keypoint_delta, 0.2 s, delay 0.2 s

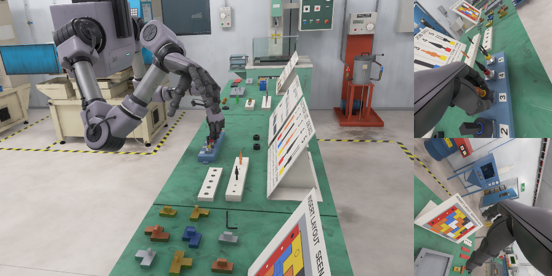R -46 222 728, -9 82 -57, 89 -19 -41, 96, tips 15 -12 123, 26 105 124, 5 106 125, -16 106 122, -40 102 103. L -4 600 1512, 0 100 1, -29 -1 96, 25, tips 15 -29 124, 22 -70 126, 5 -68 125, -11 -40 61, -27 -38 56. Base. Camera 666, -2 38 93, 100 6 0

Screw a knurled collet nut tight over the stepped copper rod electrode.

R500500500 L500499501491501499505501495t500501500i500499500m500499500r500500502l500500501 B500500500
